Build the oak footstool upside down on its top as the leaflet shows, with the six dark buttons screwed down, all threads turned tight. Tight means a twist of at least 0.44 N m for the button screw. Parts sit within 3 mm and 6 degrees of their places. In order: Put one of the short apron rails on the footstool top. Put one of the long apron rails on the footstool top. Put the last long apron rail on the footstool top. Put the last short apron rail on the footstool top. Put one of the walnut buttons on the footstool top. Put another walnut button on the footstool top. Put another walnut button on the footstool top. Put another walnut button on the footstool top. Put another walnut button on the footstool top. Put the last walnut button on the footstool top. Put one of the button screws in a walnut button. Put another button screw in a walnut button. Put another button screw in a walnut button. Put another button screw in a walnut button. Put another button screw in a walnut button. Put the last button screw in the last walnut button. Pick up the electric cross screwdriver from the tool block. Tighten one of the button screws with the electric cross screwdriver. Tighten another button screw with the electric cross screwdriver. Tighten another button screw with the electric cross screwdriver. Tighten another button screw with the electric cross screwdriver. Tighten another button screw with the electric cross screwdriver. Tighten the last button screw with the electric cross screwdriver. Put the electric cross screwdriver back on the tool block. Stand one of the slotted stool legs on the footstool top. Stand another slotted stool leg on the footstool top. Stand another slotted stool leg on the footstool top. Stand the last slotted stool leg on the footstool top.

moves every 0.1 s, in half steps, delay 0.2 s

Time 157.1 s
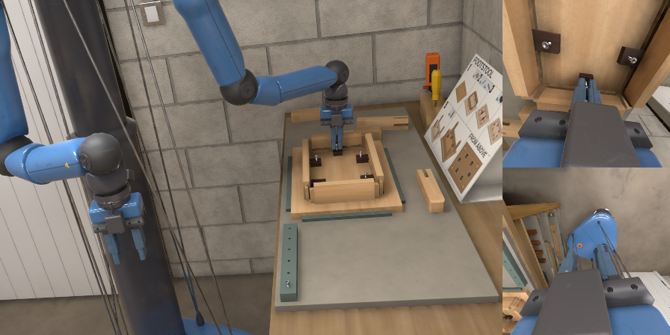C526 R419650468500600500400500490040e354603513 L544674617495600500401495510008e479602577

hold
hold
L501506498
L503504500
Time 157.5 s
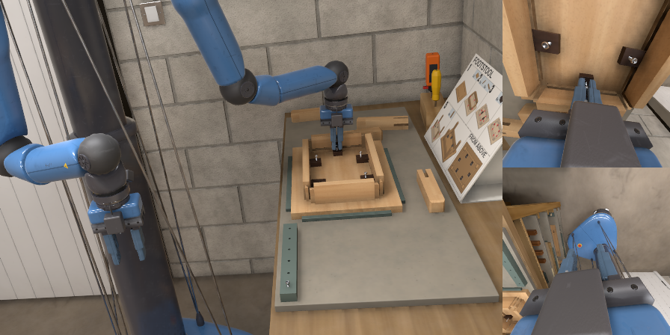C526 R418650468500600500400500490040e354604513 L544674617496600500401496510008e479602577

L502502501
L500502503
L498498503
L496498502
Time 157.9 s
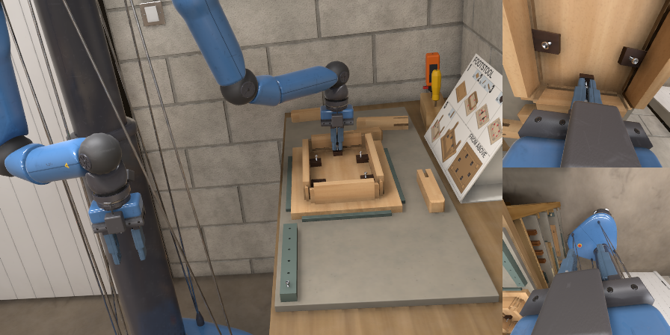C526 R419650468500600500400500490040e354604513 L544674617495600500401495510008e479602577

L496498499
L494498498
L495498496
L496498495
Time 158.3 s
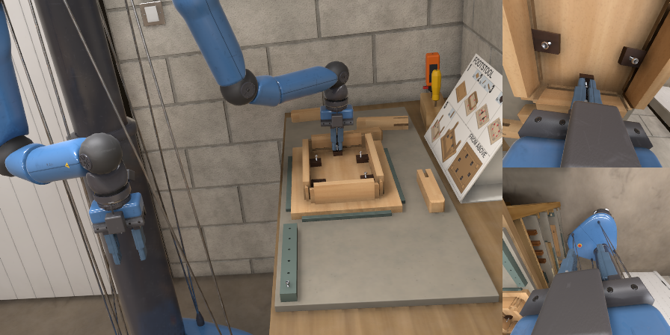C526 R419650468500600500400500490040e354604513 L544674617496600500401496510008e478602577

L498498496
L500498497
L501498498
L502500501
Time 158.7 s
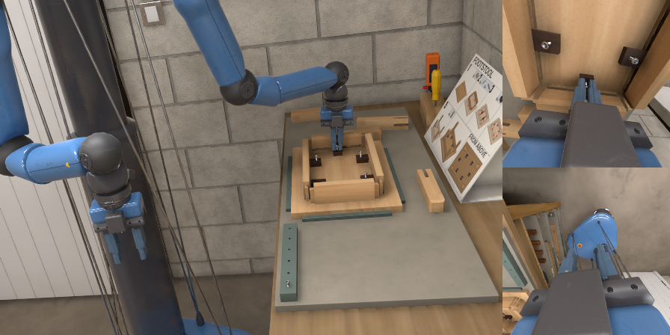C526 R419649468500600500400500490040e354604513 L544674617496600500401496510008e479602577

L500500500
L498502499
hold
hold
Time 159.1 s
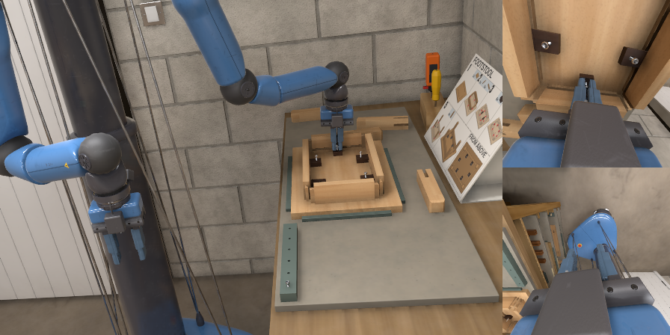C526 R419650468500600500400500490040e354604513 L544674617496600500401496510008e479602577

L498502499500500500514
hold
hold
hold
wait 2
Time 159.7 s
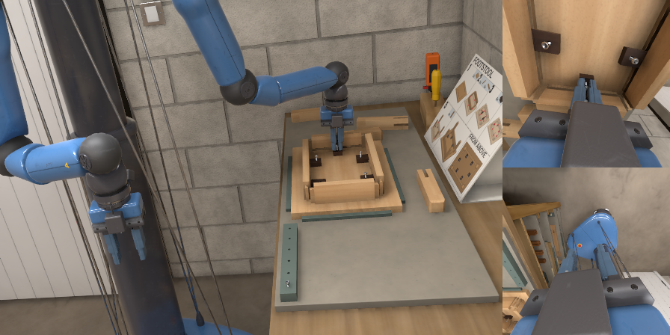C526 R419650468500600500400500490040e354604513 L544675617495600500401495510022e479602577

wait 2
L500482500
L499462494500500500503
L492444471500502500500
L482436441500506500500
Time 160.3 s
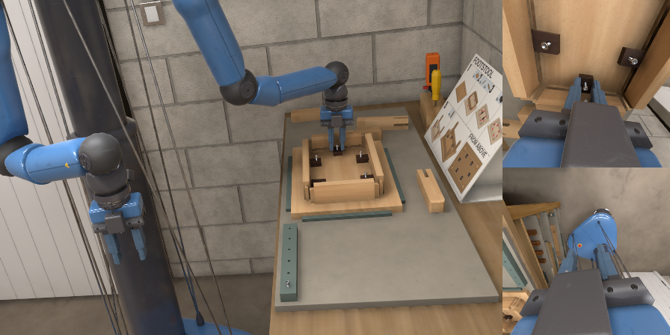C526 R419650468500600500400500490040e354604513 L544672617496600500401496510022e478602576

L472450411500512500500
L463470389497520500500
L459486381497528500500
L461496383498534499500
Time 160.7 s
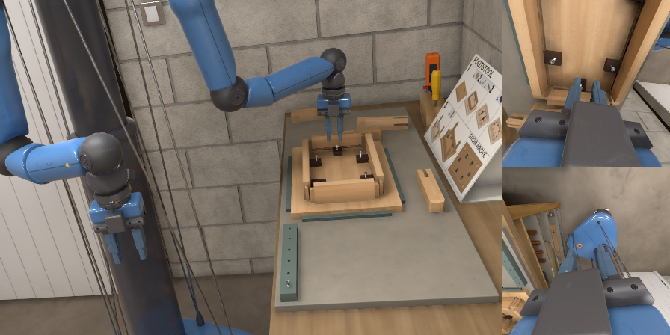C526 R419650468500600500400500490040e354604513 L539660602496600501402496517022e467605568

L461500383497540500500
L459500381497544500500
L459502381498544499500
L459502381496544499500
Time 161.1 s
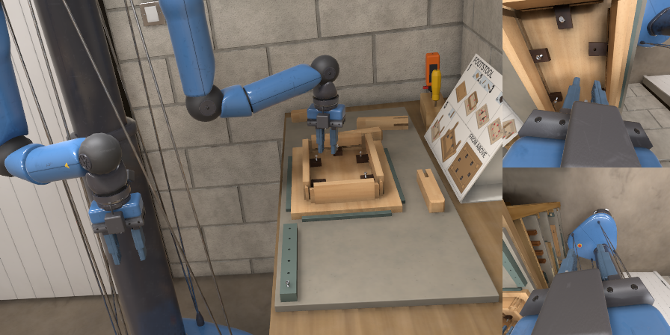C526 R419650468500600500400500490040e354604513 L531659576496600501410496543025e452605564

L461500380496544499500
L461500380498542499500
L459502381497542500500
L462502381497544500500
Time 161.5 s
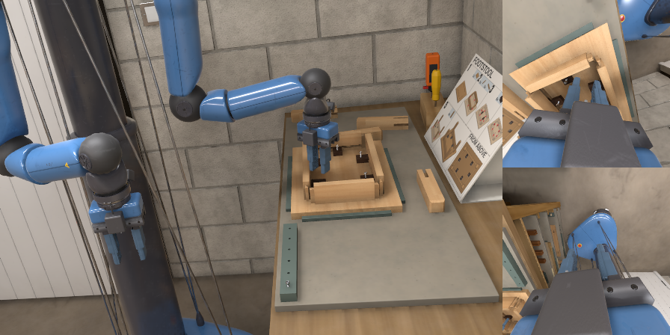C526 R419650468500600500400500490040e354604513 L522659550498600501429497570025e446605568

L462502381497544500500
L461500380497544500500
L461500380497544500500
L461500380497542500500
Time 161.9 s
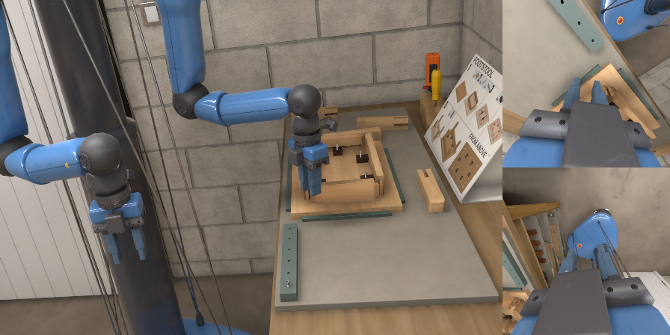C526 R419650468500600500400500490040e354604513 L513659524498600502455498589025e451605569

L461502380497542500500
L461504380498542499500
L461508380498536499500
L461518383497530500500
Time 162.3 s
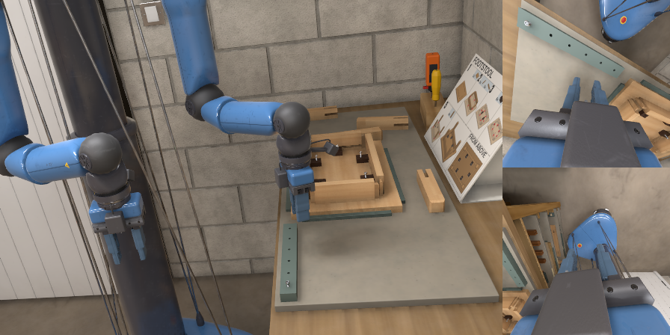C526 R419650468500600500400500490040e354604513 L505660498499600502486498599025e460605560

L464536395497522500500
L469550411497514500500
L481550443497508500500
L492540474
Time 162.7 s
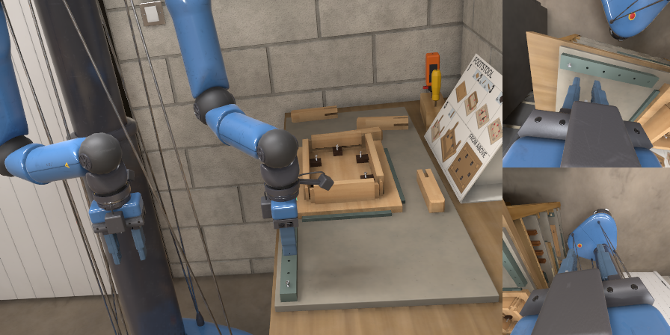C526 R419650468500600500400500490040e354604513 L497666474500600501507499600025e466603545

L498522493
L500506500
hold
hold
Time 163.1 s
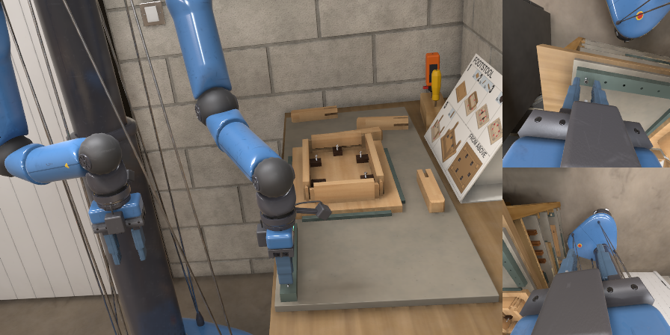C526 R419650468500600500400500490040e354604513 L495673468500600500509500600025e466602542

L500512500
L502524501
L502528501
L500524500
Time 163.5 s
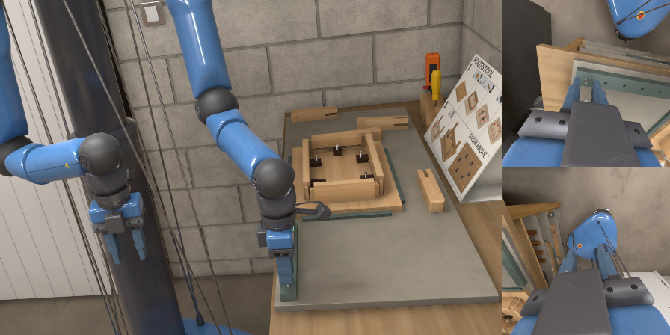C526 R419650468500600500400500490040e354604513 L495675468500600500509500600025e466602541

L500514500
hold
hold
hold
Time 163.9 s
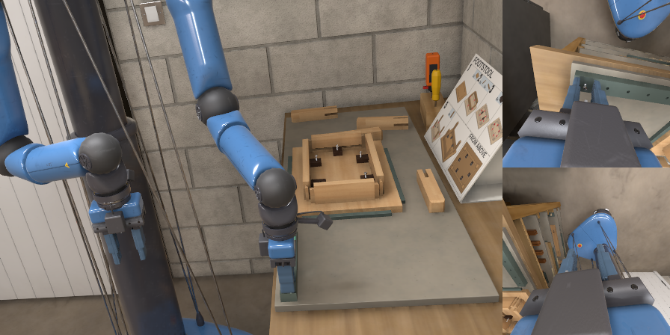C526 R419649468500600500400500490040e354604513 L495678468500600500509500600025e467602541

L500502500500500500475
hold
hold
hold
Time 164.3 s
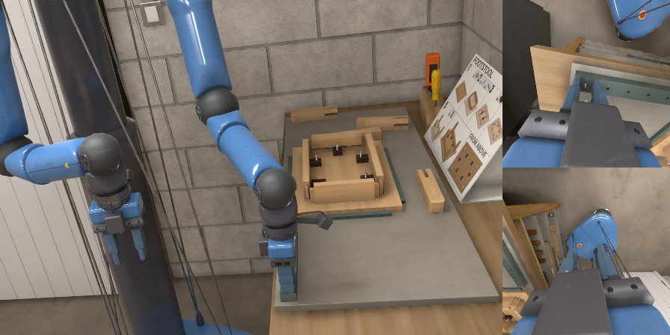C526 R419650468500600500400500490040e354604513 L495678468500600500509500600025e467602541

hold
hold
hold
hold
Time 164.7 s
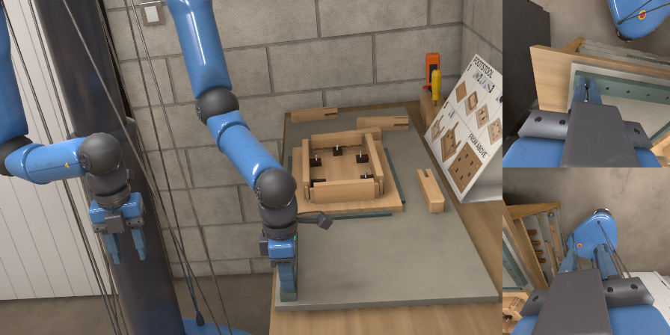C526 R419650468500600500400500490040e354604513 L495678469500600500509500600008e467602541

L500488500
L502468501
L514442508500496500500
L531424521502492501500
L553426540503486500500
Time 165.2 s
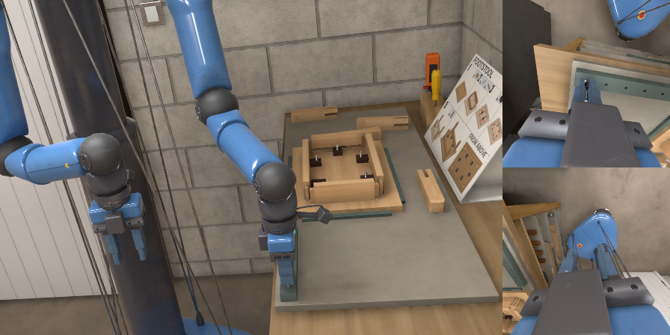C526 R419650468500600500400500490040e354604513 L497671469500600500508500600008e466603543

L570438553504482501500
L578450556504482501500
L574458551504484498500
L555470540504490498500
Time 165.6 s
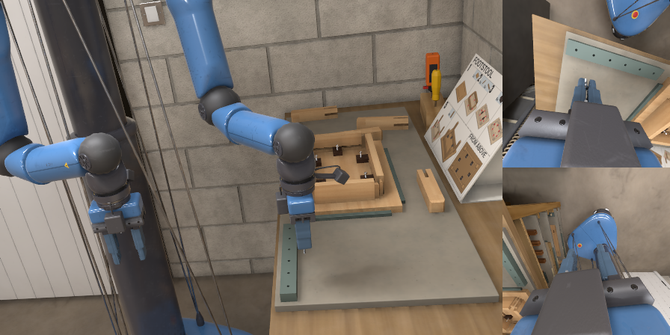C526 R419650468500600500400500490040e354604513 L510657479499600502496498600008e469603546

L533482525503496500500
L516492512
hold
hold
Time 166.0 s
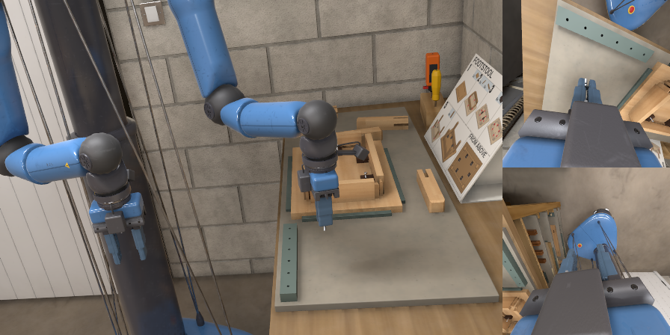C526 R419650468500600500400500490040e354604513 L519653485500600503491497600008e471603547

hold
B499501500
B496503499
B491507497
L500498503 B486511496
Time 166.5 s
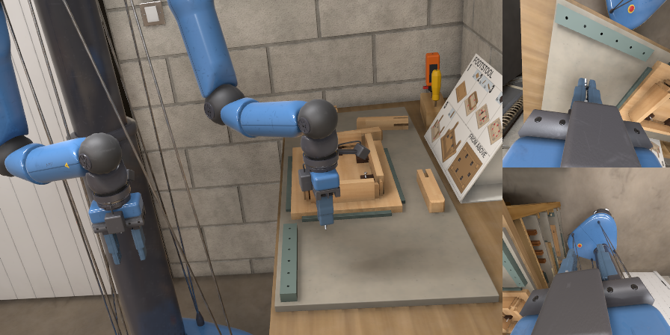C526 R419650468500600500400500490040e354604514 L519653486500600503491497600008e471603547

B482515495
B478519494
B475522492
B472524491
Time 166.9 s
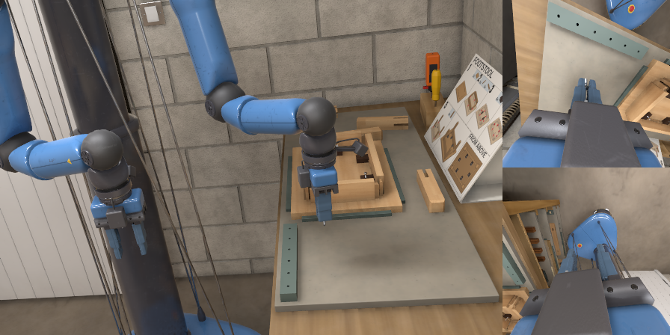C526 R418650476500600500400500492040e354604524 L519653492500600503492497600008e472603556

B468526490
B465529490
B464531489
B462533488
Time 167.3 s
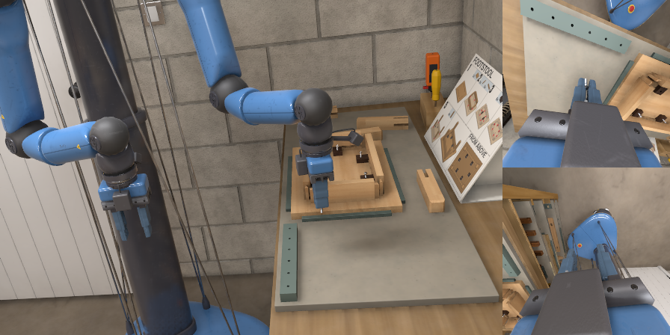C526 R418650493500600500400500495040e355604544 L519653506500600503495497600008e473603572

B460534488
B459534488
B459534487
B459535487
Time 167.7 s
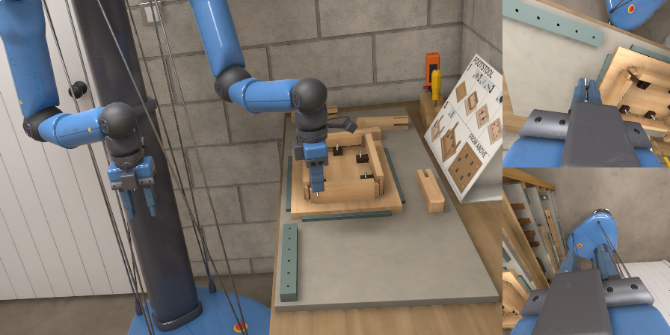C526 R418650516500600500400500498040e357604569 L519653525500600503499497600008e476603593

B460535488
B461533488
B463531489
B464530489
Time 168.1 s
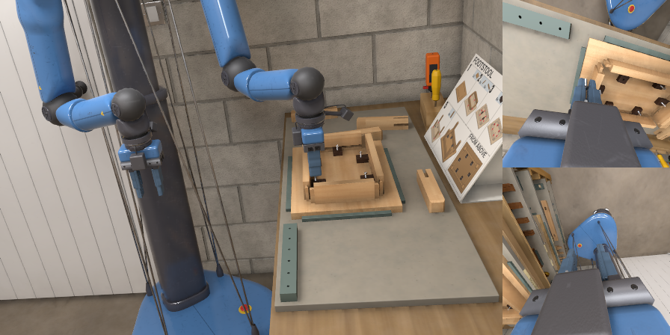C526 R419650539500600500400500502040e360604594 L520652545500600503503497600008e480603613

B467528490
B470525491
B473523492
B476520493
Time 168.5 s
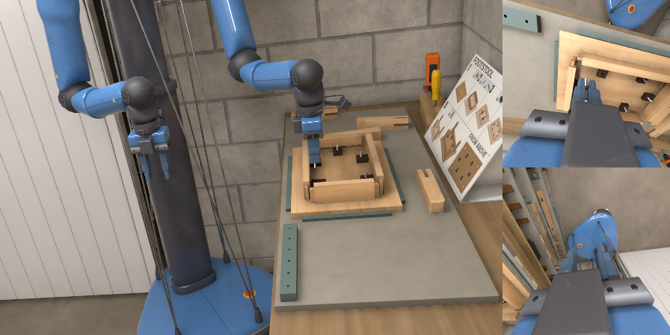C526 R420649559500600499400500505040e363604615 L522652561500600503506497600008e484603630

B480516494
B485512495
B489509496
B493506498
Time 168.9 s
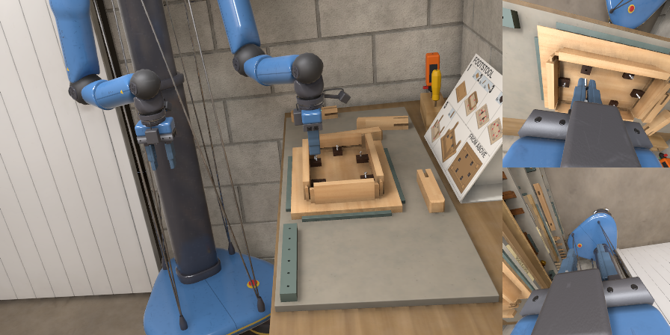C526 R422649572500600499400500508040e365604628 L523652572500600503508497600008e486603641

hold
hold
L500502497
L500512497
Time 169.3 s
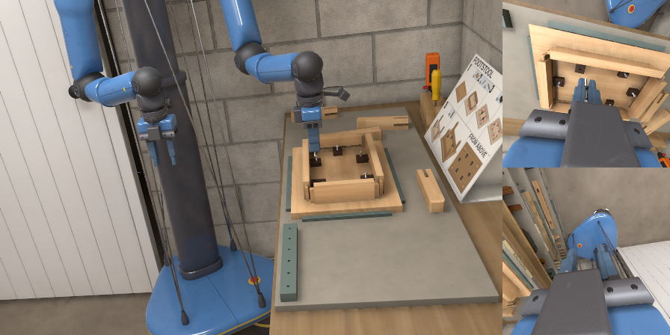C526 R422649575500600499400500508040e366604630 L524652574500600503509497600008e487603643

L499526494
L500546493
L500562490
L502554491
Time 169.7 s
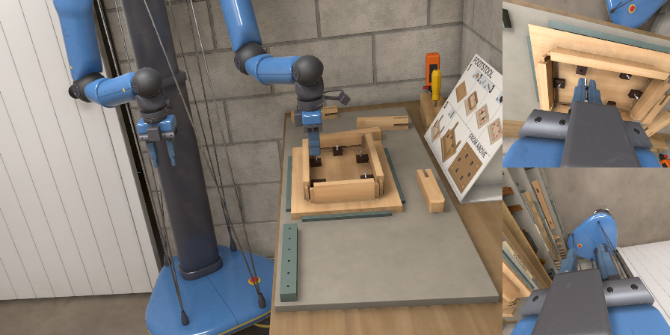C526 R422650574500600500400500508040e366604630 L524657573500600503509497600008e487603642

L501536496
L500516497
hold
hold
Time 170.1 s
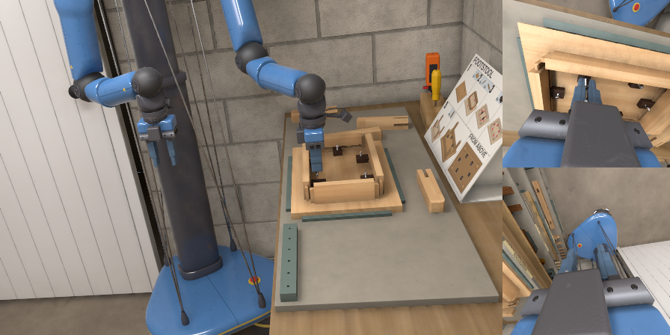C526 R422650574500600500400500508040e366604630 L524667572500600503509497600008e488602641

L500500503
hold
L500500500
hold
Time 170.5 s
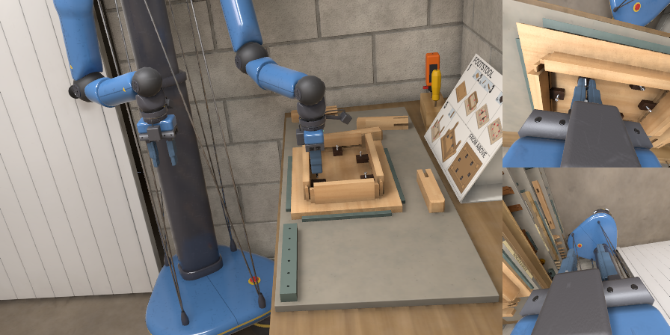C526 R422650574500600500400500508040e366604630 L524668572500600503509497600008e488602641

L499504502
L499510504
L499512504
L499510502
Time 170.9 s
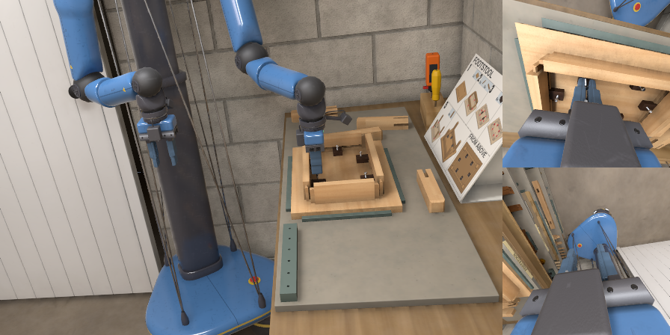C526 R422650574500600500400500508040e366604630 L524669572500600503509497600008e488602641

L500510500500502500500
L501512498
L500510500
hold
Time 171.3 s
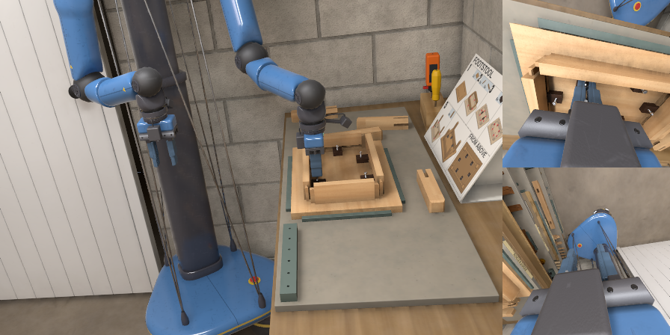C526 R422649574500600500400500508040e366603630 L524670572500600503510497599008e488602641

hold
L500502500
L499496502
L500494503
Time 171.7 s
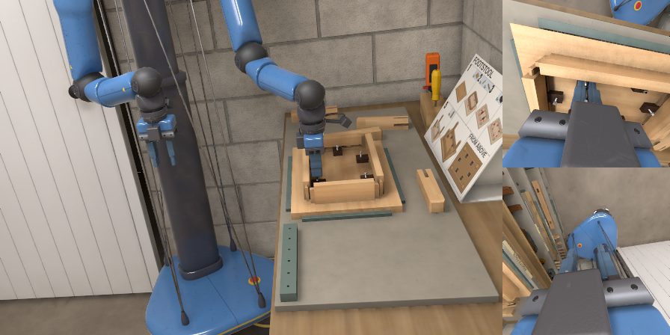C526 R422650574500600500400500508040e366604630 L524670572501600503510497599008e488602641

hold
L499498502
L499502502
L500510500
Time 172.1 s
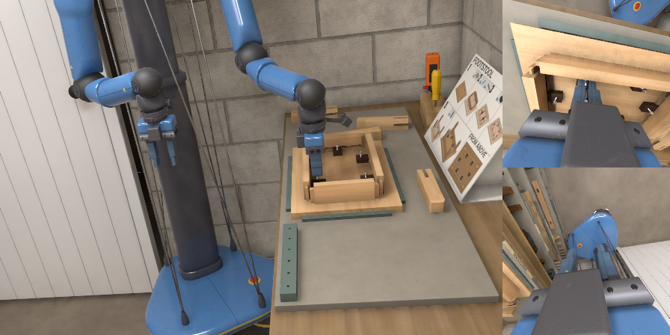C526 R422650574500600500400500508040e366604630 L524670572500600503510497599008e488602641

L500512500
L500510500
hold
hold
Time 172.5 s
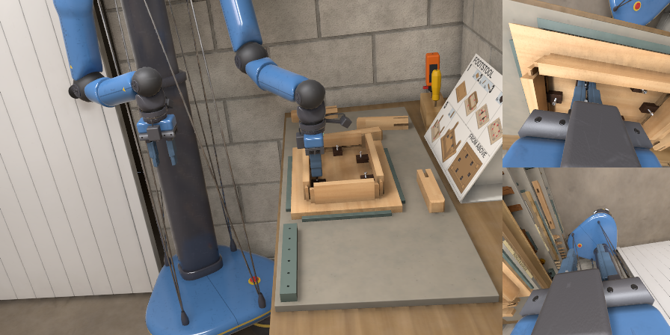C526 R422649575500600499400500508040e366603630 L523670572501600503510497599008e488602641

L500502500
L500496500
L503494500
L503494500
L501498498
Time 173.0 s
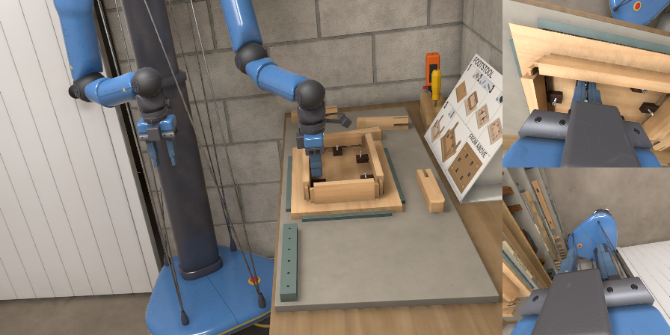C526 R422650574500600500400500508040e366604630 L524670572500600503510497599008e488602641

L500504500
L500508500
L500512500
hold
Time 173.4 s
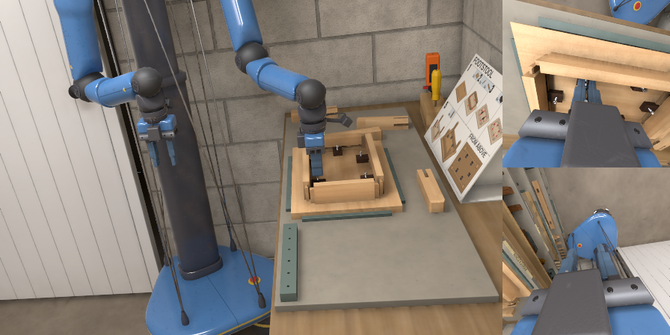C526 R422649574500600500400500508040e366604630 L524670572500600503510497599008e488602641

hold
hold
L500502500
L500496500
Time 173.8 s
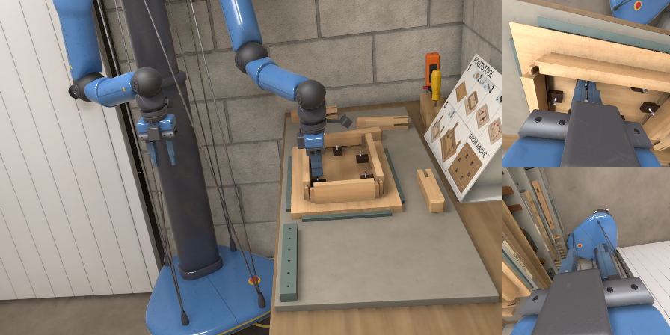C526 R421649575500600499400500508040e366603630 L524670572501600503510497599008e488602641

L497494500
L493494500
L494498501
L497504500
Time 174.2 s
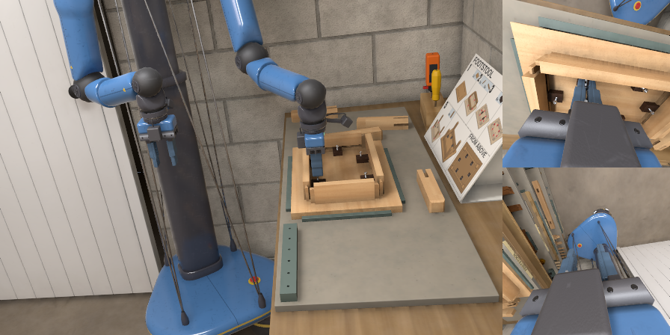C526 R422650574500600500400500508040e366604630 L524670572500600503510497599008e487602641

L499510502
L500512500
hold
hold
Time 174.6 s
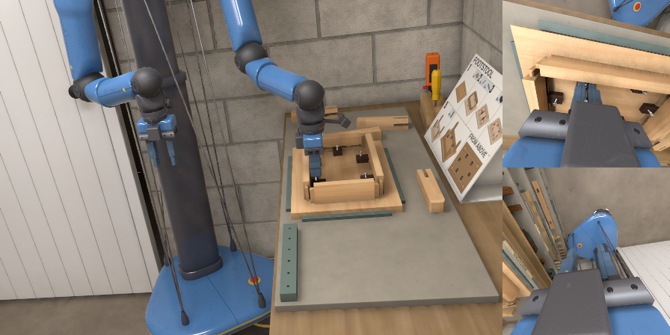C526 R422649574500600500400500508040e366603630 L523670572500600503510497599008e487602641

hold
L502502501
L502496501
L503494502
